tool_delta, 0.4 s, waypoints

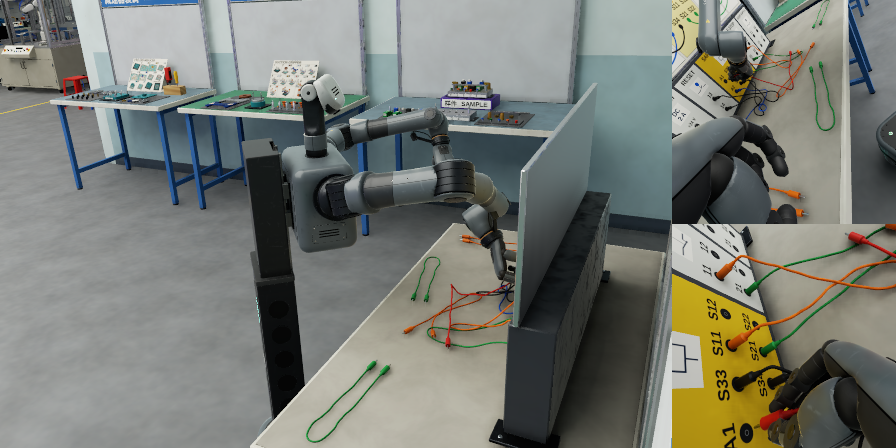R 478 794 1466, 88 27 -38, -45 70 -55, 0, tips 16 37 123, 24 58 126, 6 44 122, -14 43 56. L 324 731 2063, 0 100 0, -12 0 99, 14, tips 17 -25 108, 26 -68 109, 6 -43 75, -13 -40 67. Base. Camera 921, -2 39 92, 100 6 0

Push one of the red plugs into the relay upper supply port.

R506495525500500500500t503522491i498482493m500494496r500500500 L500499500t500499499i500500500m500500500r500500500 B500500500
